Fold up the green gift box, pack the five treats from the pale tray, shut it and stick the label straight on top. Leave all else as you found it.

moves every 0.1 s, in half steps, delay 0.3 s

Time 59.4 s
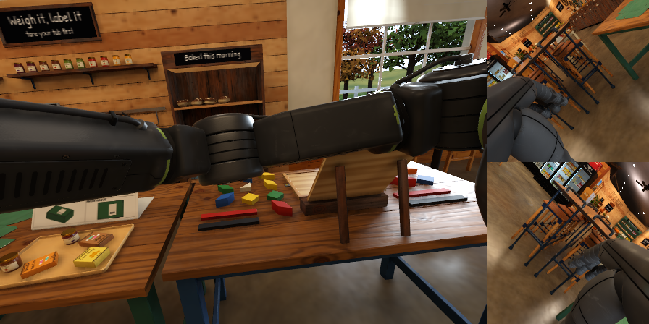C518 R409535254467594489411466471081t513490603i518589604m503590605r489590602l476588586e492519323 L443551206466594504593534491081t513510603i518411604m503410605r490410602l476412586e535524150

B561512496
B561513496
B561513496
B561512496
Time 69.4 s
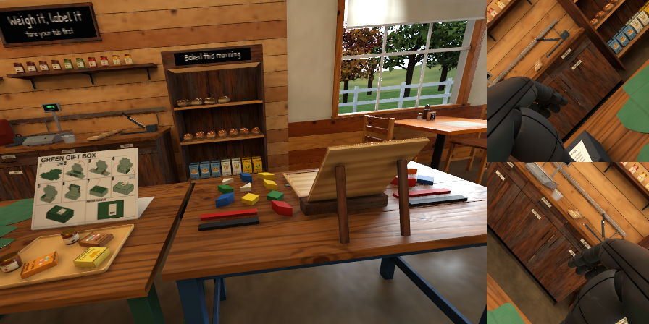C518 R202535446490594532471466589081t513490603i518589604m503590605r489590602l476588586e271519364 L154552412504594534491534407081t513510603i518411604m503410605r490410602l476412586e099524320

hold
hold
hold
Lt515493502i501494498m500497500
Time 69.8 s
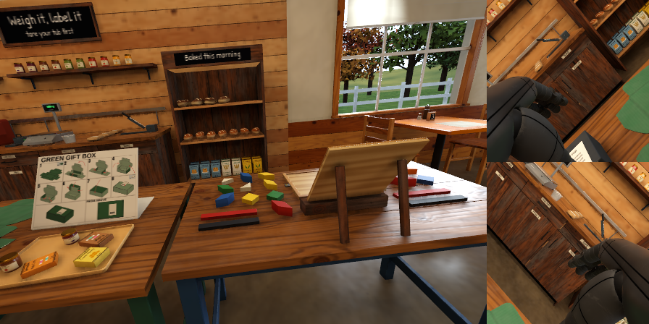C518 R203535446489594533471466589081t513490603i518589604m503590605r489590602l476588586e272519364 L155551412504594534491534407081t513510603i518411604m503410605r490410602l476412586e099524320

Lt540467497i502483491m500486497r499494498l499499499
Lt549442483i503476485m500473490r498483492l497497498
Lt530427466i504475480m500474488r497479488l494491493
Lt498434463m500479487r497478485l491484486
Lt484459476m500487490r498488491l493489489
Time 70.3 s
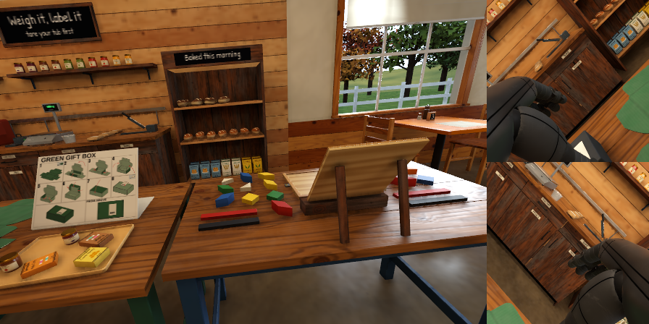C518 R203535446489594533471466589081t513490603i518589604m503590605r489590602l476588586e272519364 L155551412504594534491534407081t531501605i519405602m503405605r489408602l476412586e099524320

Lt484482490m500492493r499492493
Lt489494498r499496495l499498498
Lt494497499l499497497
Rt515507502i501506498m500503500 Lt497498499
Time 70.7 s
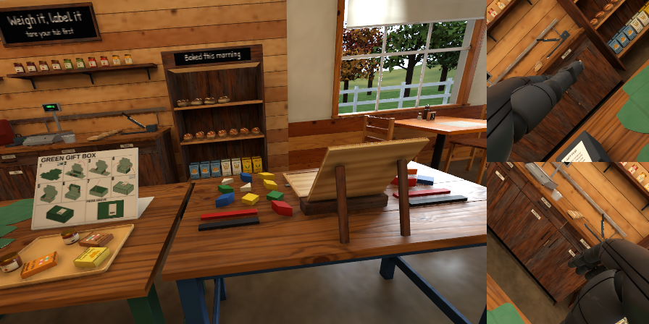C518 R203535446489594533471466589081t513490603i518589604m503590605r489590602l476588586e272519364 L155551412504594534491534407029t557420565i522383585m503374589r486383586l468400576e099524320

Rt540533497i502515492m500513497r499506498l499501499 Ll499498498
Rt549558483i504525483m500524492r498517492l497503498 Ll500499499
Rt530573466i504525481m500530485r497521488l494509493 Ll500499498
Rt498566463m500524485r497522485l491516486
